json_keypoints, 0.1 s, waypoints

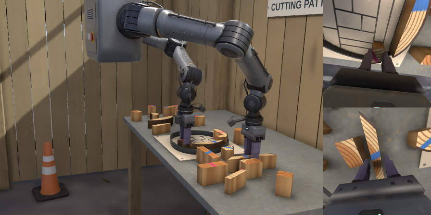R 450 -367 60, 0 0 -100, 9 100 0, 43. L 291 -103 57, 0 -1 -100, -4 -100 1, 29. Base. Camera -337 -1415 520, 36 91 -21, 93 -36 1
{"right": {"points": [450.4, -366.2, 180.2, 447.5, -397.9, 60.3, 453.1, -335.4, 60.1]}, "left": {"points": [291.1, -102.3, 176.6, 290.6, -127.8, 56.8, 292.3, -78.5, 56.5]}, "base": [0.0, 0.0, 0.000]}

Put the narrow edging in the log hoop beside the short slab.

{"right": {"points": [450.4, -365.9, 180.6, 448.6, -384.7, 60.7, 451.9, -348.0, 60.6]}, "left": {"points": [291.5, -103.1, 175.6, 290.4, -136.7, 55.6, 292.8, -69.5, 55.7]}, "base": [0.1, -0.1, 0.000]}
